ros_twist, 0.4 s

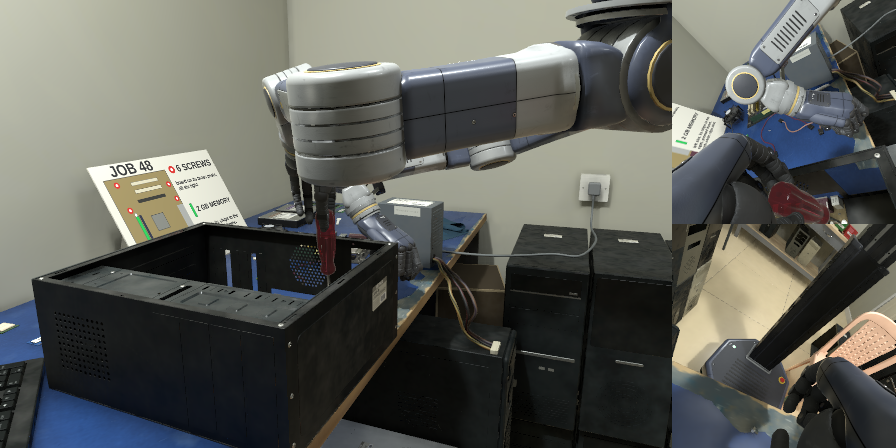R 483 -73 51, 0 0 -100, -100 2 0, 8, tips 18 31 106, 18 64 108, 6 44 74, -10 41 66, -21 39 60. L 514 121 212, -2 -6 -100, -47 88 -4, 24, tips 16 -28 124, 21 -68 125, 4 -66 124, -13 -62 121, -28 -64 109. Base. Camera 33 822 411, 53 -81 -24, -84 -55 -2

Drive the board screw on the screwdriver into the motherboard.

right_twist: {linear: {x: 0.000, y: 0.000, z: 0.000}, angular: {x: 0.00, y: 0.00, z: 0.00}}
right_gripper: {position: 0.009}
right_thumb: {thumb_x: 0.000, thumb_y: 0.000, thumb_z: 0.000}
right_index: {index_x: 0.000, index_y: 0.000, index_z: 0.000}
right_middle: {middle_x: 0.000, middle_y: 0.000, middle_z: 0.000}
right_ring: {ring_x: 0.000, ring_y: 0.000, ring_z: 0.000}
right_little: {little_x: 0.000, little_y: 0.000, little_z: 0.000}
left_twist: {linear: {x: -0.002, y: 0.000, z: -0.001}, angular: {x: 0.00, y: 0.08, z: 1.41}}
left_gripper: {position: 0.009}
left_thumb: {thumb_x: 0.000, thumb_y: -0.003, thumb_z: 0.000}
left_index: {index_x: 0.002, index_y: 0.003, index_z: 0.000}
left_middle: {middle_x: 0.000, middle_y: 0.000, middle_z: 0.000}
left_ring: {ring_x: 0.000, ring_y: 0.000, ring_z: 0.000}
left_little: {little_x: 0.000, little_y: 0.000, little_z: 0.000}
cmd_vel: {linear: {x: 0.000, y: 0.000}, angular: {z: 0.000}}
